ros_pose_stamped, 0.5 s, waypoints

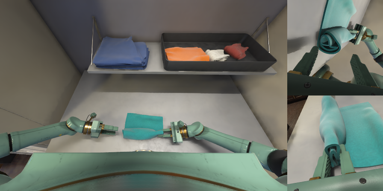R 262 -100 25, 1 92 -40, 100 -1 0, 17. L 265 166 71, -1 -91 -41, 6 -41 91, 65. Base. Head 0 56. Camera 104 0 674, 56 0 -83, 0 -100 0
right_pose: {position: {x: 0.2617, y: -0.0996, z: 0.0252}, orientation: {x: -0.595, y: -0.589, z: -0.391, w: 0.383}}
right_gripper: {position: 0.0174}
left_pose: {position: {x: 0.2651, y: 0.1663, z: 0.0711}, orientation: {x: 0.838, y: 0.024, z: -0.023, w: 0.545}}
left_gripper: {position: 0.0649}
base: {forward: 0.0000, left: 0.0000, turn_left: 0.000}
head: {pan: 0.002, tilt: 0.979}

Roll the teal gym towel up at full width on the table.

right_pose: {position: {x: 0.2617, y: -0.0995, z: 0.0247}, orientation: {x: -0.596, y: -0.589, z: -0.390, w: 0.382}}
right_gripper: {position: 0.0111}
left_pose: {position: {x: 0.2655, y: 0.1667, z: 0.0712}, orientation: {x: 0.751, y: -0.369, z: 0.237, w: 0.494}}
left_gripper: {position: 0.0759}
head: {pan: 0.004, tilt: 0.979}
